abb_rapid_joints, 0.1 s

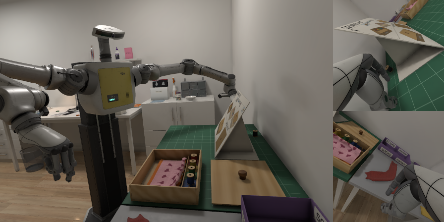R joints 30 109 -50 120 91 -27 9, 517 -515 174, 0 0 -100, 94 34 0, 10, tips 16 32 134, 17 69 135, 7 47 80, -11 43 71. L joints 51 89 -73 72 159 -46 -101, 599 603 88, 32 -3 -95, -53 82 -20, 25, tips 14 -22 134, 17 -80 136, 7 -47 80, -11 -44 71. Torso joints 691. Base. Camera 1053 -712 430, -62 76 -21, 78 62 -8
T_ROB_R: MoveAbsJ [29.9,109.1,-50.1,120.5,91.3,-27.0,8.8], vmax, fine, tool0;
T_ROB_R: g_MoveTo 9.9;
T_ROB_R: Set_thumb [15.5,32.1,134.2];
T_ROB_R: Set_index [16.7,69.2,135.3];
T_ROB_R: Set_middle [7.0,47.2,79.9];
T_ROB_R: Set_ring [-10.7,43.5,71.2];
T_ROB_L: MoveAbsJ [51.2,89.0,-73.3,72.0,159.3,-45.7,-101.0], vmax, fine, tool0;
T_ROB_L: g_MoveTo 25.1;
T_ROB_L: Set_thumb [13.8,-21.9,134.3];
T_ROB_L: Set_index [16.6,-79.6,135.5];
T_ROB_L: Set_middle [6.8,-46.9,80.1];
T_ROB_L: Set_ring [-10.9,-43.7,71.1];
Set_torso [691.2];
Set_base [0.0,0.0,0.0];

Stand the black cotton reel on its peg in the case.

T_ROB_R: MoveAbsJ [29.6,109.0,-50.3,120.5,90.7,-26.6,9.1], vmax, fine, tool0;
T_ROB_R: g_MoveTo 10.1;
T_ROB_R: Set_thumb [15.8,32.1,134.2];
T_ROB_R: Set_index [16.6,69.4,135.2];
T_ROB_R: Set_middle [6.8,46.6,79.5];
T_ROB_R: Set_ring [-10.7,43.5,71.3];
T_ROB_L: MoveAbsJ [45.9,81.8,-61.9,62.8,157.2,-53.6,-106.1], vmax, fine, tool0;
T_ROB_L: g_MoveTo 25.5;
T_ROB_L: Set_thumb [13.7,-22.1,134.3];
T_ROB_L: Set_index [16.5,-79.3,135.5];
T_ROB_L: Set_middle [6.6,-46.4,79.6];
T_ROB_L: Set_ring [-10.9,-44.0,70.6];
Set_torso [693.9];
